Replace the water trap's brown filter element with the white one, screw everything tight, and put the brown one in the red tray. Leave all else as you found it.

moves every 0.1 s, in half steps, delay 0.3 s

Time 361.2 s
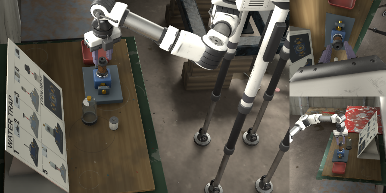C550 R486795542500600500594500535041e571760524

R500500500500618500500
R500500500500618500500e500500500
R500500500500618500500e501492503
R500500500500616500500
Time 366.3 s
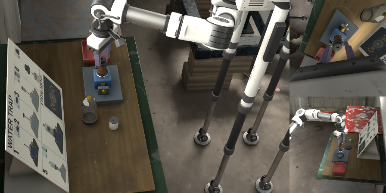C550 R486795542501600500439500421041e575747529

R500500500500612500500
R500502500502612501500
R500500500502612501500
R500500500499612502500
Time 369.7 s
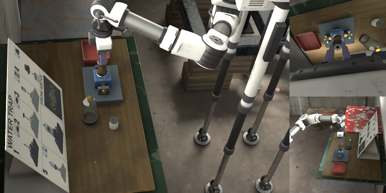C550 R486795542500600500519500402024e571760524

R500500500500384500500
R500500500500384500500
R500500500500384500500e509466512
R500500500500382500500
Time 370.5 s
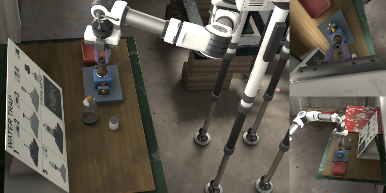C550 R486795542500600500600500506024e574751527

R500498500500382500500e499504497
R502498501500382500500e500502500
R502498501500384500500e500500500
R502498501500384500500e498502499
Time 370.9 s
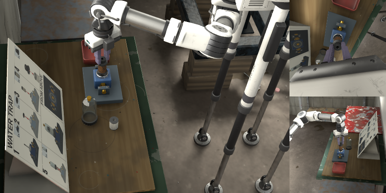C550 R486795542500600500563500577024e574751527

R500498500501382498500
R500496500501382498500e497502501
R502496501500382500500e499498502
R502496501500384500500e501504498
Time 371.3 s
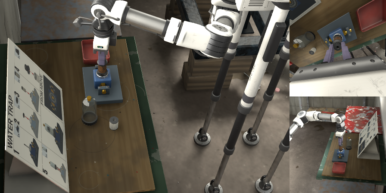C550 R486795542500600500487500599024e574751527

R502494501500382500500e500498500
R500494500500382500500
R500494500500382500500e499496502
R502492501500384500500e499498502
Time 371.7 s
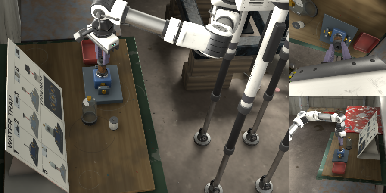C550 R486795542500600500418500558024e574752527

R502492501500384500500e497508498
R502492501500382500500e499496502
R500490500501390498500e500484507
R500496500501428498500e500484507
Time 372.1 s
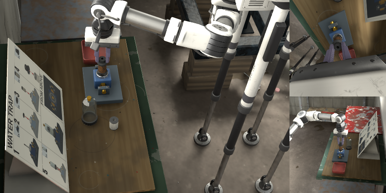C550 R486795542500600500401500489024e574751527

hold
hold
R500502500500500500500
hold
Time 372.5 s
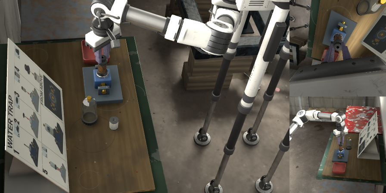C550 R486793542500600500433500426024e574749528

R500500500
R500496500
R500482500
R505470496500502500500
R520474477500516500500
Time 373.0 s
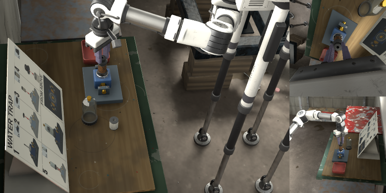C550 R486794542500600500433501426024e574749528

R539490451500532500500
R554516430500540500500
R561536422500540500500
R562550420500540500500
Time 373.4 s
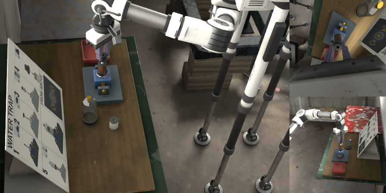C550 R488789539500600500428500431024e578748527

R561558422500542500500
R555570432500542500500
R546584443498540499500
R529594461498540499500
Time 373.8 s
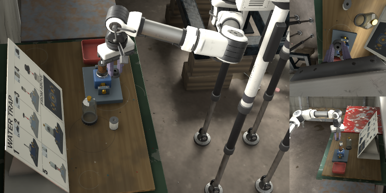C550 R499795525500600500413500451024e588754523

R517594478500542500500
R508580491500542500500
R502562497499538502500
R498542499499524502500
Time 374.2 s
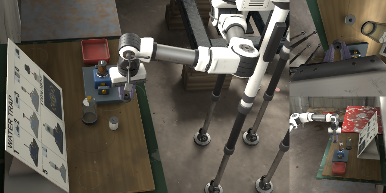C550 R508814513501600500402501481024e598767518

R500528500
R500514500
hold
hold
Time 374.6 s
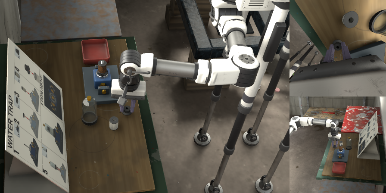C550 R509825512500600500400500503024e599772516

R500500500500500500517
hold
hold
hold
hold
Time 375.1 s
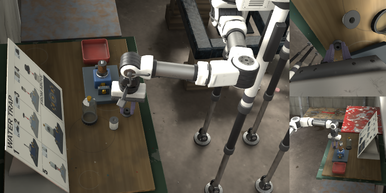C550 R509827512500600500400500504024e600773516

hold
R500498500
R500484500
R499464502
R497440505498506503500e500478504
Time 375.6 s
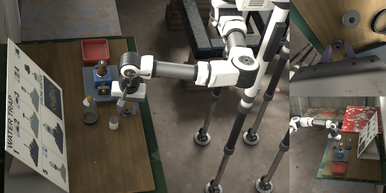C550 R509827512500600500400500503041e600773516

R495424513496512507503e506474506
R492432523490520513500
R487450532487526518504
R485470535486530520500
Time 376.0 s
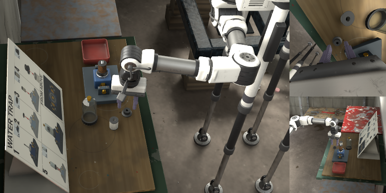C550 R508816514498600499400498507041e600769517

R483478534485530519500
R483482534482530520500
R485482535482530520500
R485482535480530519503
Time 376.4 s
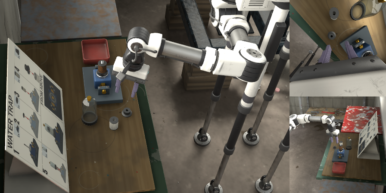C550 R505808520484598491405487527045e604766518

R484482537479528516504
R485482535478528515500
R485480535477528517500
R485480535477528517500
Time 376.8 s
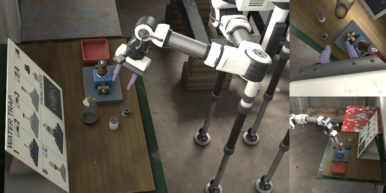C550 R502804527469593482415481549049e608766518

R484482537475526516503
R485480535474526513500
R485480535474524513500
R485480535471524514500
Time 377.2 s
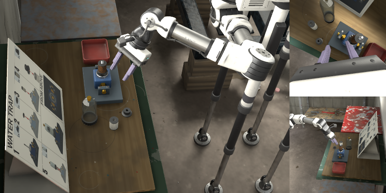C550 R499801535455585474428482567052e610766519

R485482535471524514500
R484484532473520510500
R483490525476516509503
R480500514483512506500
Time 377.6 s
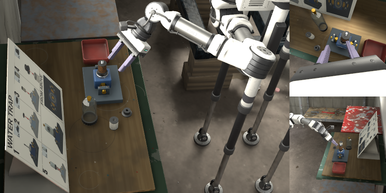C550 R496797542442575467443491581052e610764519

R481508505489508503500
R487506499495504501500
R496502500
hold
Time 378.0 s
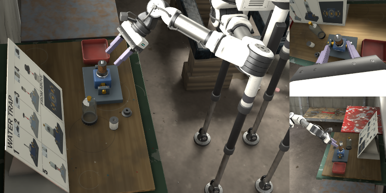C550 R492796545436568464450500587055e607762519

hold
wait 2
R490510494500500500497
R479520488500500500495
R469532482
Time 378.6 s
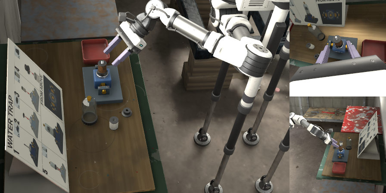C550 R491796545435567463451500587055e607762519

R465536480
R469532482
R477522487
R490510494
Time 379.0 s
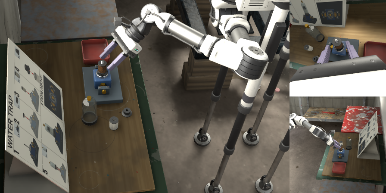C550 R486802542435567463451500587050e603766518

R497504498
hold
R500500500500500500466
hold
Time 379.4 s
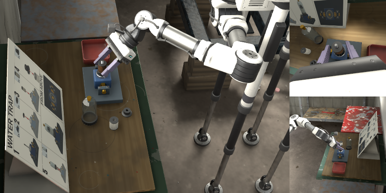C550 R483805540435567463451500587050e600767517

hold
hold
hold
hold
